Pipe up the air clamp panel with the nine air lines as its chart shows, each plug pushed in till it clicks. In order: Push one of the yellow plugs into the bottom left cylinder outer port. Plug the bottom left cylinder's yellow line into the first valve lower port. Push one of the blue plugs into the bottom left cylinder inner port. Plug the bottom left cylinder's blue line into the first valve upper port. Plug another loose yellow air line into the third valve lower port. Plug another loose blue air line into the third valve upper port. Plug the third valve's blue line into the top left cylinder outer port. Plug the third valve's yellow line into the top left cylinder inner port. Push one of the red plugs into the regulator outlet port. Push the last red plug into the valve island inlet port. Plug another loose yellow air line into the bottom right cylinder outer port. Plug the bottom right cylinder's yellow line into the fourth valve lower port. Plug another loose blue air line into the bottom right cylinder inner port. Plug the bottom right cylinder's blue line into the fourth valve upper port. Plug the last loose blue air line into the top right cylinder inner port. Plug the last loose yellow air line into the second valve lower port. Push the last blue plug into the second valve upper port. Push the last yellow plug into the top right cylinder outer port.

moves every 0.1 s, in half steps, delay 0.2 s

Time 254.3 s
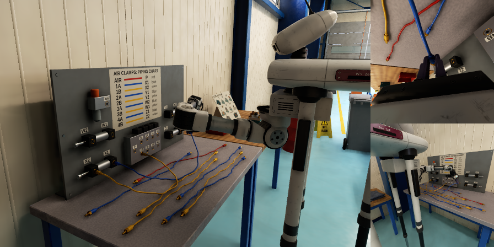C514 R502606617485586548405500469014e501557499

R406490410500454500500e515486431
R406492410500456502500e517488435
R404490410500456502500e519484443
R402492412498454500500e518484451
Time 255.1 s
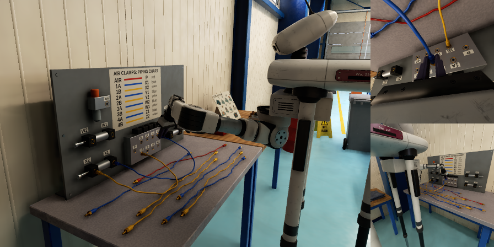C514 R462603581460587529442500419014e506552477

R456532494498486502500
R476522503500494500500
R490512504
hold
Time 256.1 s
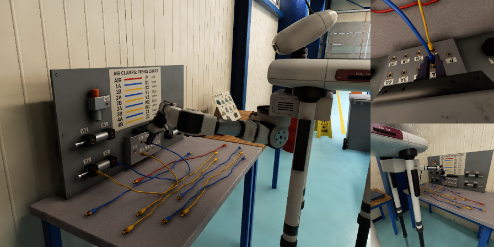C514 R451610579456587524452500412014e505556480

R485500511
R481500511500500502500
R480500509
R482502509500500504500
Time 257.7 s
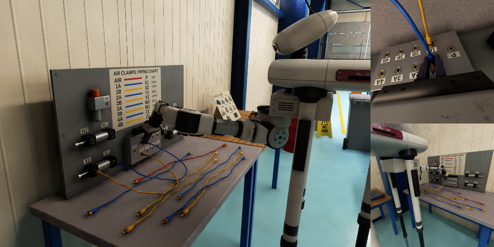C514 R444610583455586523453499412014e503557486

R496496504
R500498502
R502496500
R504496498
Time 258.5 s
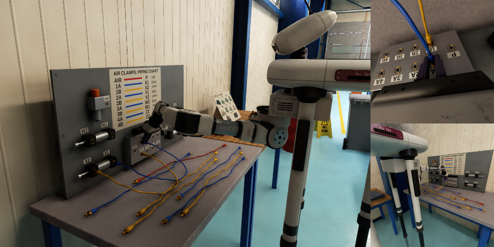C514 R444610583454585524453500412014e503558485

hold
hold
R500500500
hold
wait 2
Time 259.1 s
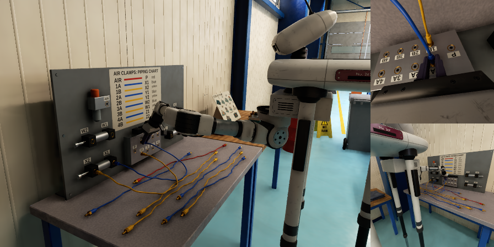C514 R444610583454585524453500412014e503558485

R500500500500500500511
hold
hold
hold
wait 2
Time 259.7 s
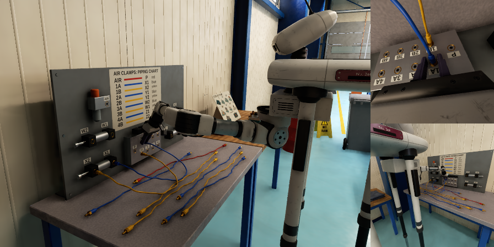C514 R444610583454585524453500412025e503558485

R510490496
R522480493502502500500
R542468490502510500500
R565462489500520498500
R592470496498534498500e520480453
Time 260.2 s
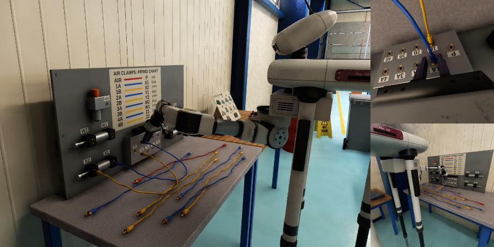C514 R449607582455585526450500413025e504556482

R612482505500548498500e520490451
R624496513500554498500
R627506520500556498500
R629512526498556498500e503520482
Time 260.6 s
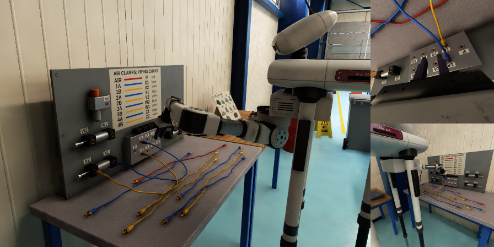C514 R470602582464585538427500432025e508554472

R629512528498556498500e498520492
R627512528500558498500e496520500
R627518526500558498500e494522506
R625528526500556498500e489528516
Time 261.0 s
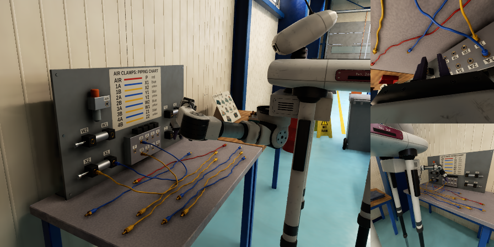C514 R499605588484586549405500470025e508558470

R623538527500556498500e485532527
R617548527498556498500
R613558527498556498500
R605566529500554498500
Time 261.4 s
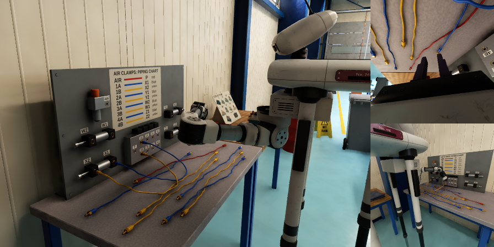C514 R521612593502586551400500504025e505564475

R593572532500552500500e479548561
R575568533500544500500e483538565
R555558534500534500500
R533540527500520500500
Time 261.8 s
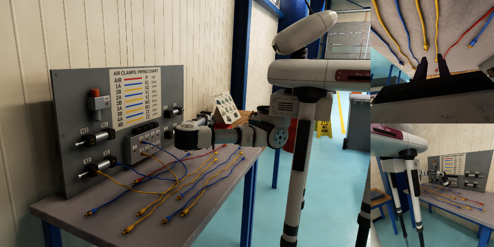C514 R541627600521586546409500542025e501574487

R517524519
R508512508
hold
hold
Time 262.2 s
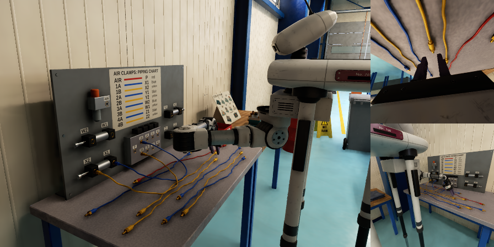C514 R545632604524586544412500548025e500578494

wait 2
R500506502
R498514502
R498528502498502500500
R496538502
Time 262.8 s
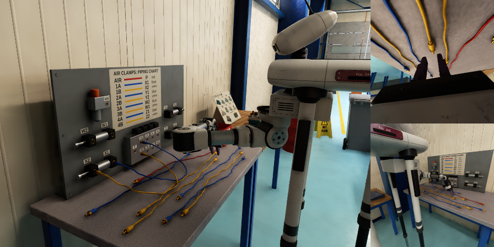C514 R545633604524586544412500547025e500578494

R498540502e500514504
R498534500
R500522498
R500514500
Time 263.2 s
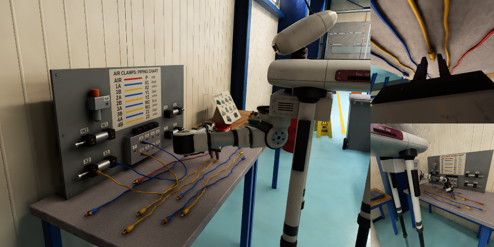C514 R544641604524587544412500548025e500582495

R500508500
hold
hold
hold
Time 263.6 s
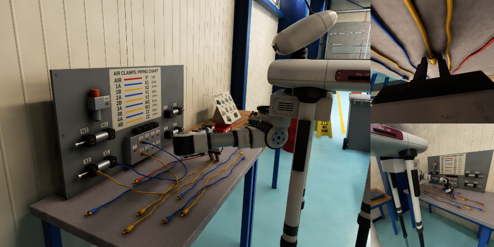C514 R544643604524587544412500548025e500583495

hold
R500500500500500500475
hold
hold
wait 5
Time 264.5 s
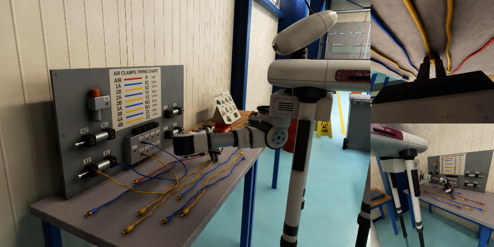C514 R544643604524587544412500548013e500583495

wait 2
R500492500
R500480500500498500500
R496458502500490500500
R494438504500478500500
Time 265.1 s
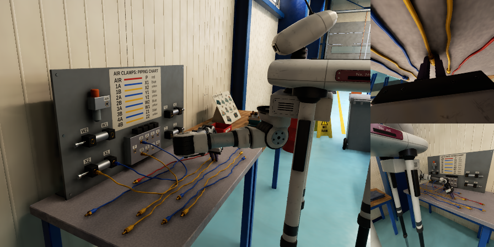C514 R544641604524587544412500548013e500582495

R482416507500466500500e498448498
R466402510500456500500e500436496
R441398515500450500500e502434496
R421404519500446502500e504436498
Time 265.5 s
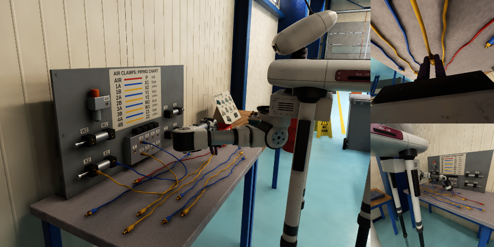C514 R540625605514587548404500527013e500572494

R399420516500444502500e506444496
R385438509500444500500e507454488
R374456496502444500500e509464482
R370470486500444502500e507474482
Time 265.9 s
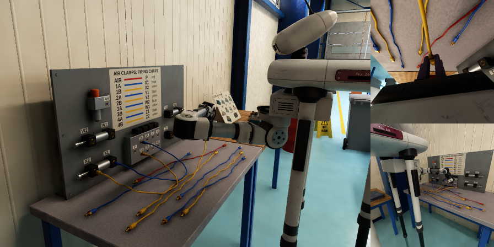C514 R524610608497587549400500493013e501561493

R371486476500444502500e507480482
R371498472500444502500e507482486
R371514466500444502500
R377530467500444502500
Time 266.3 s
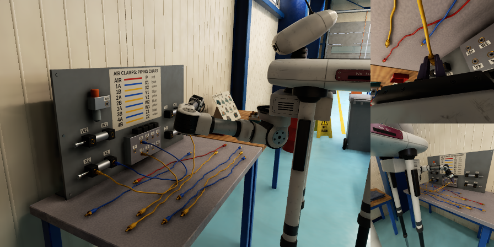C514 R498604605478587545411501455013e502556489

R391556475500444502500
R408578488500448502500e488528536
R432584503498456502500e488530544
R453574512498466502500e490526548
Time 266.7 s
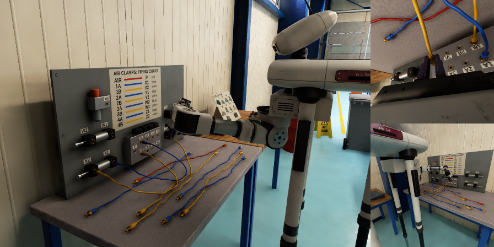C514 R472615599461587531439501421013e501560492

R473554513500482502500
R484532509500494500500
R492516506
R498506504500500500500
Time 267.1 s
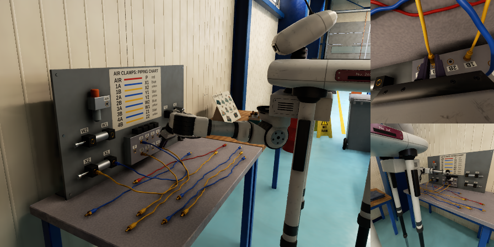C514 R465626601456587524452500412013e500565498

hold
hold
hold
R494502506
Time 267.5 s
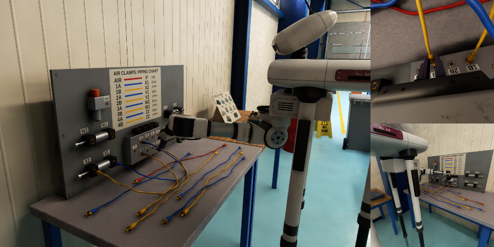C514 R464627602456587524452500412013e499565499

R485502511
R479502515
R475500515
R477500513
